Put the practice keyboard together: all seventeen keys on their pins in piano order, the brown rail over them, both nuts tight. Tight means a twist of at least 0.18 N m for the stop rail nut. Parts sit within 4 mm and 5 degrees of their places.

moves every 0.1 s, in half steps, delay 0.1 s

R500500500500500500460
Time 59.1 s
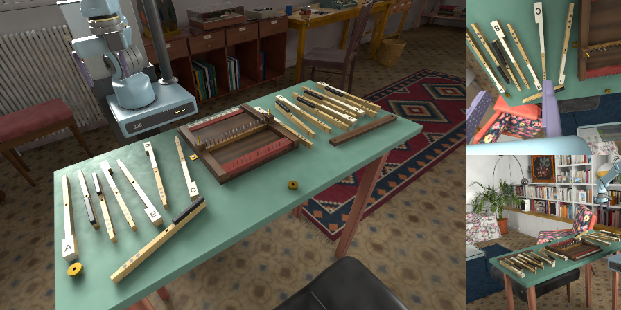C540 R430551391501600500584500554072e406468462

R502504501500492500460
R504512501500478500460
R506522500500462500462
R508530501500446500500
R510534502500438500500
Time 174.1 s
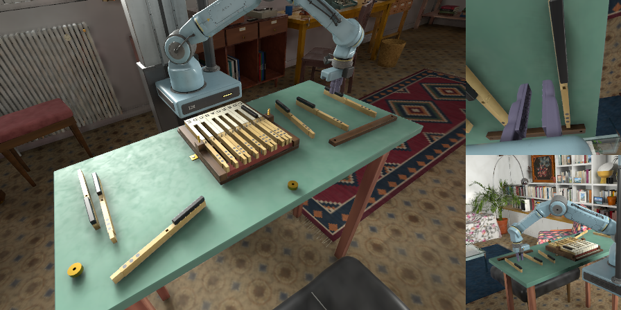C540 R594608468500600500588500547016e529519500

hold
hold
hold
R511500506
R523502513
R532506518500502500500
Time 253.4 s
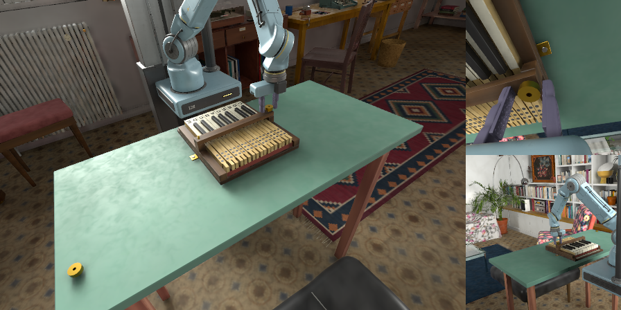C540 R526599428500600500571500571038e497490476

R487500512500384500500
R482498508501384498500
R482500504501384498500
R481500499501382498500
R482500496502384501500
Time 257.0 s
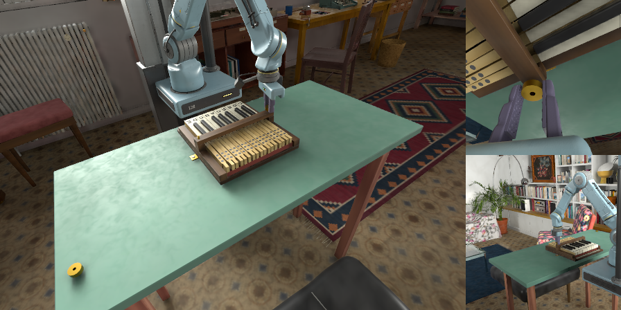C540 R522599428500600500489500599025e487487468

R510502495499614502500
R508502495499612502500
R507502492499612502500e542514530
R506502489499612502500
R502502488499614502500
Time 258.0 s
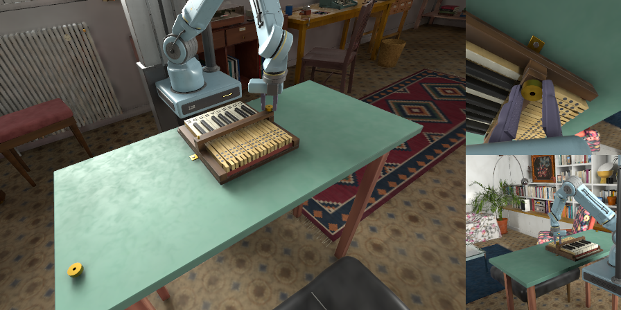C540 R526599424501600500590499457025e506495483

R488502491499612502500
R488502493499612502500
R485502495499612502500
R486502497499612502500
R485502501499614502500
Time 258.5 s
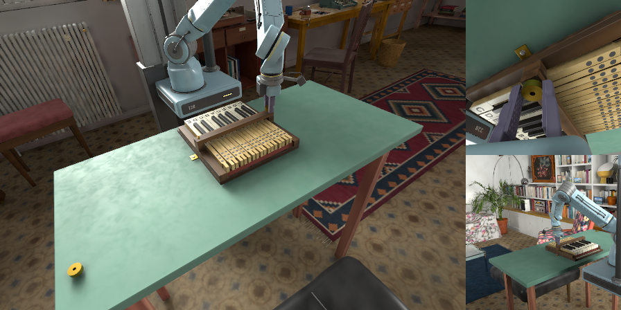C540 R523599422500600500507500400025e517504490

R486502503499612502500
R488502504499612502500e542550530
R487502506499614502500e541554532
R491502507499612502500e538554531
R493502508499608502500e536554530
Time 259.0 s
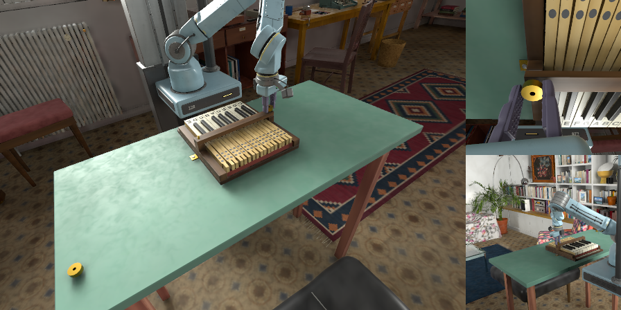C540 R520599423500600501416501445025e527516498

R495502507497588501500
R496502505497564501513
R497502501499534502500
hold
R499500502
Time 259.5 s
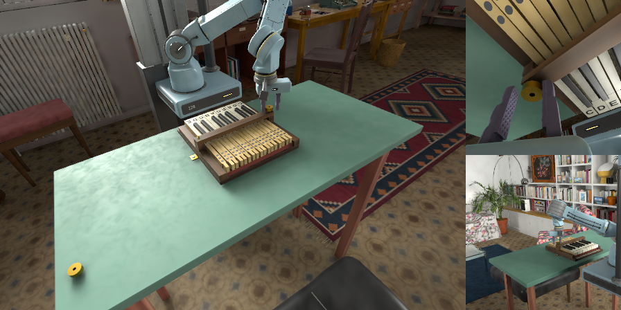C540 R520599424500600500400500492039e532523501

R499500502500500500500
hold
hold
hold
R494500498500490500500
R489500496500478500500
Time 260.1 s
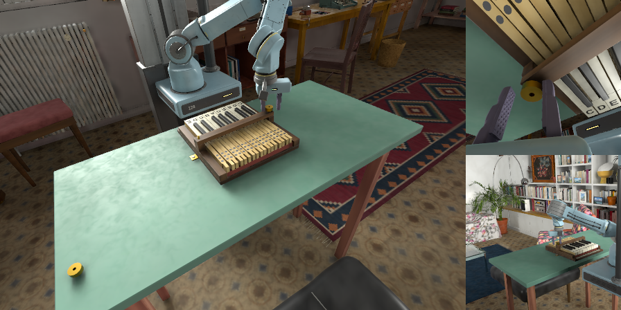C540 R519599424500600500401500489039e531523501

R492500493500462500500
R501500492500444500500
R506500489502420501500
R509500486502396501500
R514498486501386498500
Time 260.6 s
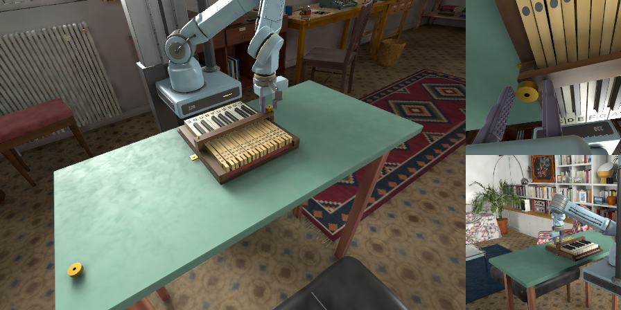C540 R519599422500600500426500432039e526514496

R517498489501384498500
R517500495500384500500
R518500498500382500500e467464473
R516500502502384501500e467468475
R518500504502384501500e465468474
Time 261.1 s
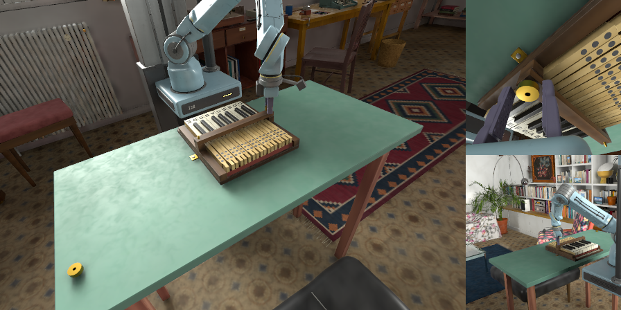C540 R524599421500600500526500403039e516503488

R516500508503382499500e462468476
R514498514503382499500
R509500516500384500500
R506500517500384500500
R504500518503382499500
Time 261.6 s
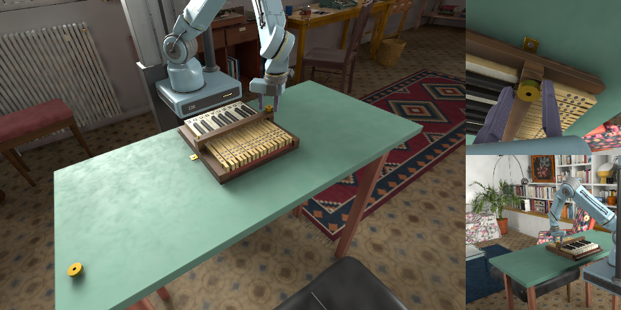C540 R527599425500600500600500491039e505495481

R500500517503382499500
R494500517500384500500
R491500518500384500500
R488500515501384498500e465484479
R486500510503384499500
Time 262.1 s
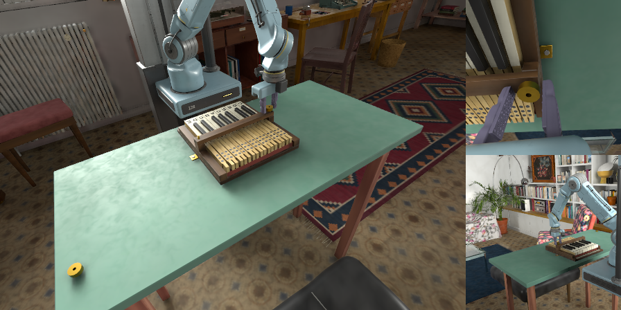C540 R525599428500600500562500578039e495489475

R483500506502384501500
R482500504500384500500
R480498501501384498500
R482498496501384498500
R484500490501384498500
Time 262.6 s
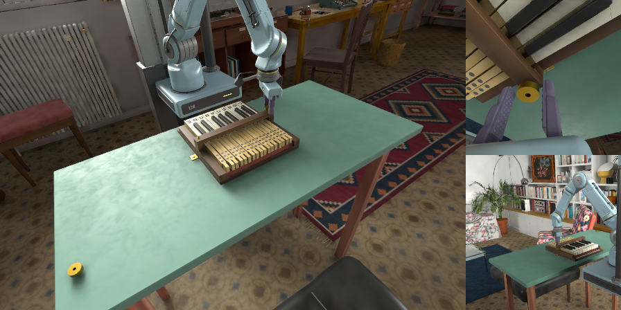C540 R520599429500600500449500586039e484486466

R487500489501384498500
R488500485503382499500
R491500484502384501500e469508467
R496500482501386498500e473510469
R500500483501388498500
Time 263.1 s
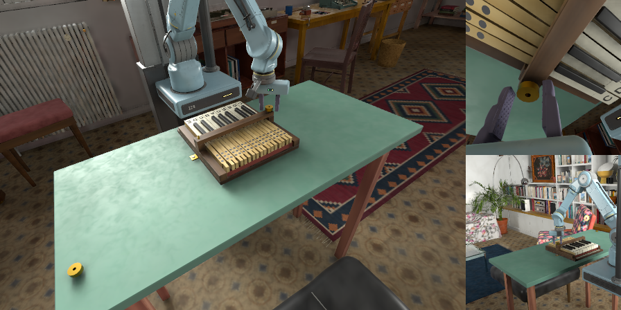C540 R518599425500600500400500504039e474488457

R502500484501408498500
R504500489500432500500
R507500498500454500500
R512500502500472500483
R508500503500486500500
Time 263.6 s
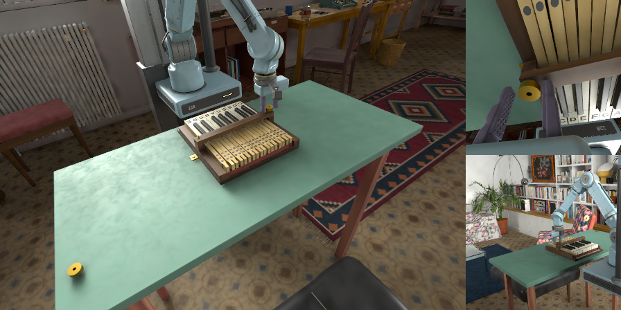C540 R520599423500600500415500448039e471490451

R504502501
hold
R500500500500502500494
hold
hold
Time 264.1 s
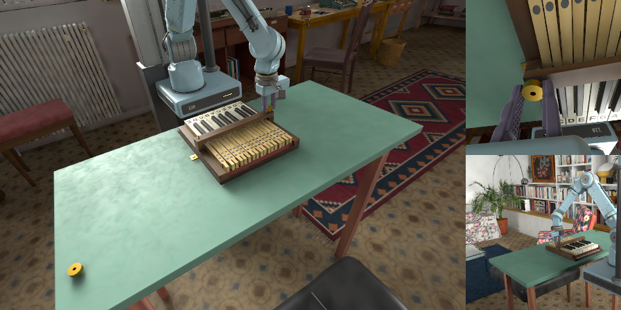C540 R520599423500600500416500446024e471490451

R497500501500524500500
R497500503500550500500
R497500508500580500500
R498500510499602502500
R500500511499612502500
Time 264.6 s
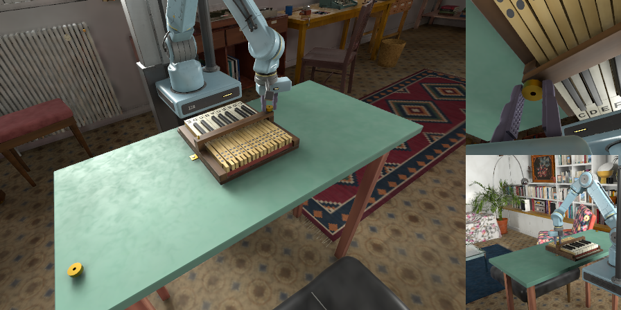C540 R520599425500600500400500499024e474489456

R500500511499610502500
R503500510499612502500
R505502508499612502500e540496536
R506502507499612502500
R509502505501612504500
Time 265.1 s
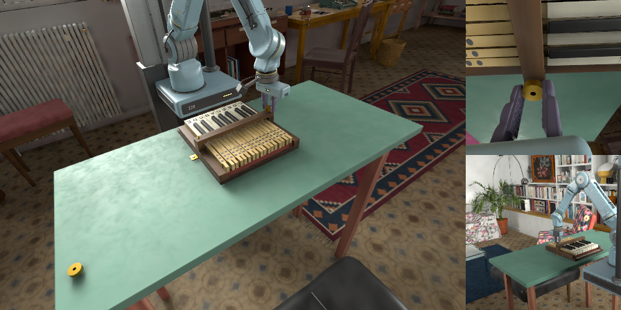C540 R522599428501600500459500591024e483487465

R509502503501614504500
R509502499499614502500
R510502497499612502500
R508502495499612502500
R507502494499612502500
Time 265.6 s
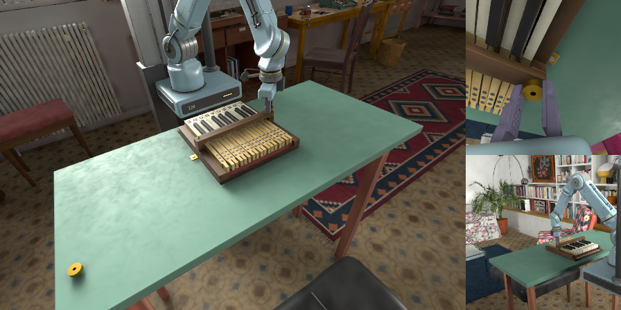C540 R524599428501600500551500586024e492488472

R505502491499612502500e542516530
R503502491499612502500
R502502490499612502500
R498502489499612504500
R496502488499612504500
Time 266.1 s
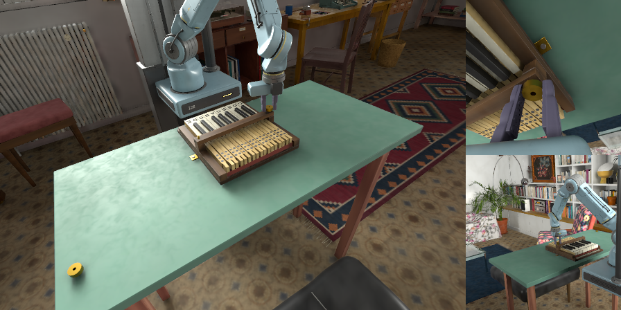C540 R526599425501600500600499498024e503493480

R493502489499612502500
R491502488499612502500
R491502490499612502500e543532528
R488502491499612502500e545536529
R487502495499612502500
